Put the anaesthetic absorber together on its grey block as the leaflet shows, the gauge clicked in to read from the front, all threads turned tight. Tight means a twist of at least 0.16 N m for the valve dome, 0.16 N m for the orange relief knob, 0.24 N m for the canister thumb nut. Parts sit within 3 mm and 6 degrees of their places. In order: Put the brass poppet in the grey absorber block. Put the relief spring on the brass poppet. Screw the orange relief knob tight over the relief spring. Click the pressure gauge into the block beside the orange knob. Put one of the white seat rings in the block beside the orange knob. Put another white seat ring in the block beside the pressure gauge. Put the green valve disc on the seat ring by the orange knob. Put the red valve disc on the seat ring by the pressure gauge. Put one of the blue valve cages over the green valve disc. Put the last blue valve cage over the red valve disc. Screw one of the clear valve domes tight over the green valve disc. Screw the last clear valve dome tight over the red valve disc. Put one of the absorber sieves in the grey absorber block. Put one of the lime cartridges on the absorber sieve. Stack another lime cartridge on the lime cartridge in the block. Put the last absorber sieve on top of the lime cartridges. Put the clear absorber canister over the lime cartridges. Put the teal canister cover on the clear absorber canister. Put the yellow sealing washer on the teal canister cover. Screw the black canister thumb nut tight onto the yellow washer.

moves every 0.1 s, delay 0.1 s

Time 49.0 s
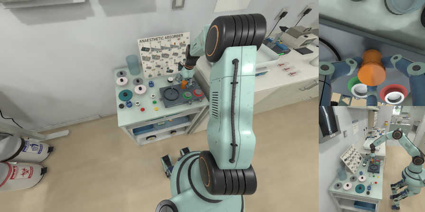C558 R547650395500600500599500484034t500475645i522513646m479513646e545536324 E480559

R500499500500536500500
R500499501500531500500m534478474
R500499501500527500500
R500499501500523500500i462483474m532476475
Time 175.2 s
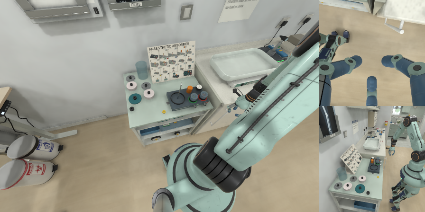C558 R625656338500600500599500488037t500473647i523513646m477513646e584524305 E480559

B508528504
B508530504
B509532505
B509532505
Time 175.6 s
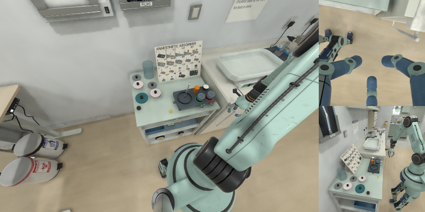C558 R625656338500600500599500488037t500473647i523513646m477513646e583524305 E480559

B509534505
B509535505
B510537506
B511538506
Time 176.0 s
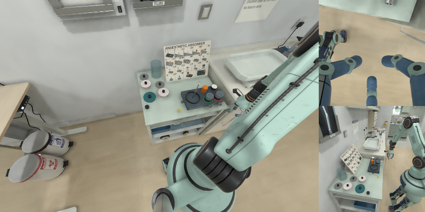C558 R625656338500600500599500488037t500473647i523513646m477513646e583524305 E480559

B511538505
B511538505
B510539506
B510540506
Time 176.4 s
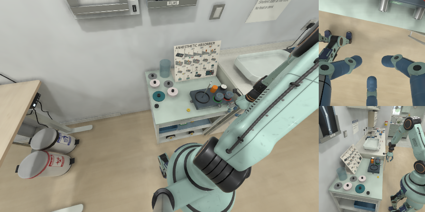C558 R625656338500600500599500488037t500473647i523513646m477513646e583524304 E480559

B511540506
B511540506
B511539506
B511538506
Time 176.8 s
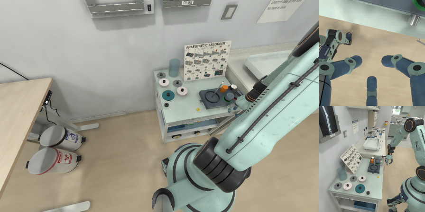C558 R626656338500600500599500488037t500473647i523513646m477513646e583524305 E480559

B511538506
B510538505
B510538505
B510537505
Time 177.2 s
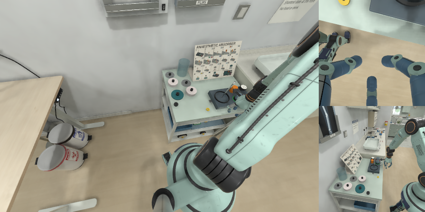C558 R625656338500600500599500488037t500473647i523513646m477513646e583524304 E480559

B510536505
B509534505
B509533505
B509532505
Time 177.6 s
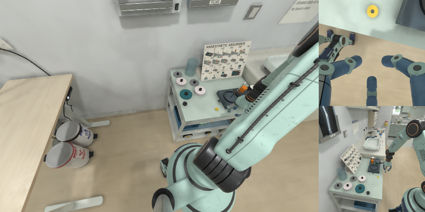C558 R626656338500600500599500488037t500473647i523513646m477513646e583524305 E480559

B508530505
B508528504
B507527504
B507525504
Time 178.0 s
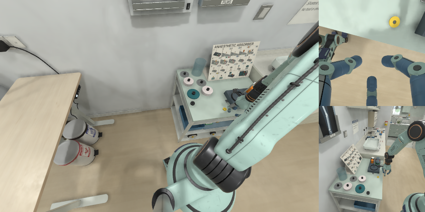C558 R625656338500600500599500488037t500473647i523513646m477513646e584524305 E480559

B506523504
B506521503
B505518502
B505516502
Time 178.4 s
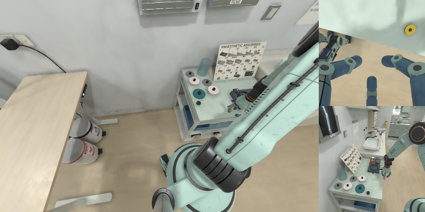C558 R625656338500600500599500488037t500473647i523513646m477513646e584524305 E480559

B504514502
B503512502
R500500500 B503510502
B502508501
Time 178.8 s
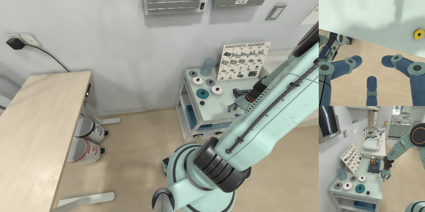C558 R626656338500600500599500488037t500473647i523513646m477513646e585524305 E480559

B501505500
hold
B504501501
B512503501
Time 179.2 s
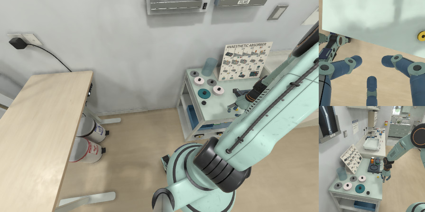C558 R625656338500600500599500488037t500473647i523513646m477513646e585524305 E480559

B524506502
B535509502
B546511503
B554513503
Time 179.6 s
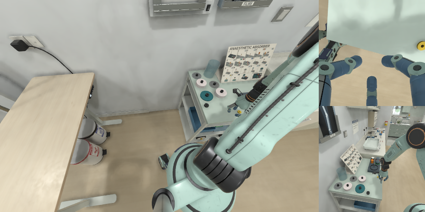C558 R625656338500600501599500488037t500473647i523513646m477513646e583524308 E480559

B559514504
B561515504
B561515504
B560514504
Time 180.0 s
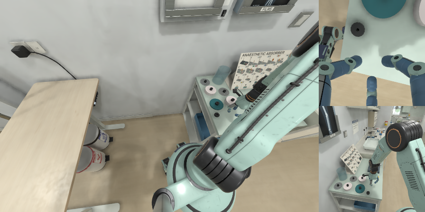C558 R625656338500600500599500488037t500473647i523513646m477513646e583524308 E480559

B556513504
B550512503
B542510502
B532508502
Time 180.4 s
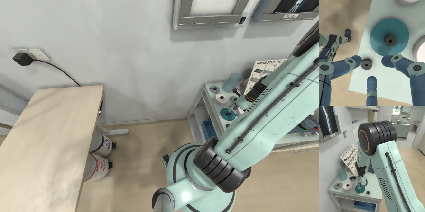C558 R626656338500600500599500488037t500473647i523513646m477513646e584524306 E480559

B520505502
B508502501
B504496500
B510489500
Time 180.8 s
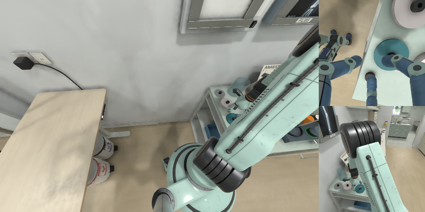C558 R626656338500600500599500488037t500473647i523513646m477513646e586524305 E480559

B518482500
B525475500
B530471501
B531470501
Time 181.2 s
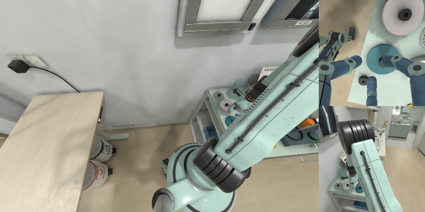C558 R626656338500600501599500488037t500473647i523513646m477513646e586524307 E480559

B529471501
B526475500
B520481500
B512488500
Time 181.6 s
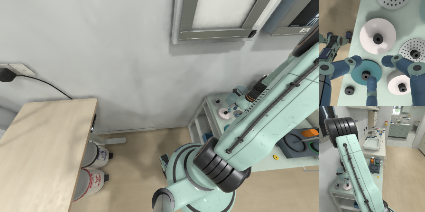C558 R625657338500600500599500488037t500473647i523513646m477513646e585524305 E480559

hold
hold
hold
hold
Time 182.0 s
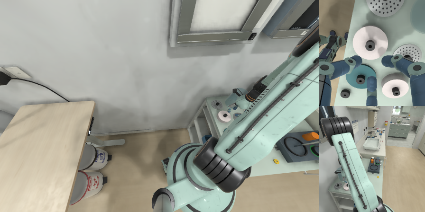C558 R625656338500600500599500488037t500473647i523513646m477513646e585524305 E480559

hold
hold
hold
hold
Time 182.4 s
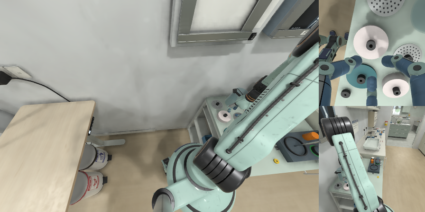C558 R625656338500600500599500488037t500473647i523513646m477513646e585524305 E480559

E492498
E470492
E439484
E406475
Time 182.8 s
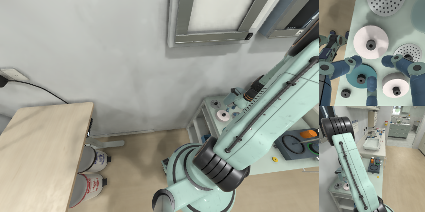C557 R618656346500600500600500495037t500473647i523513646m477513646e580524310 E476558

E378468
E361464
E354462
E358463
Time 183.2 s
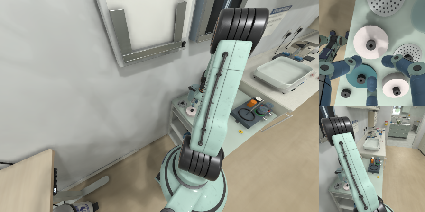C549 R547659388500600500589500546037t500473647i523513646m477513646e532526338 E446550

E375467
E401475
E435484
hold
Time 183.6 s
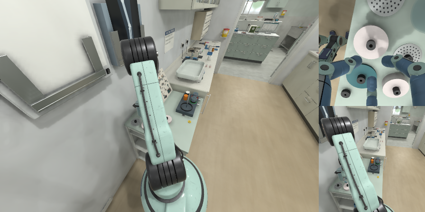C542 R462661389500600500553500585037t500473647i523513646m477513646e474529338 E415542

hold
hold
hold
hold
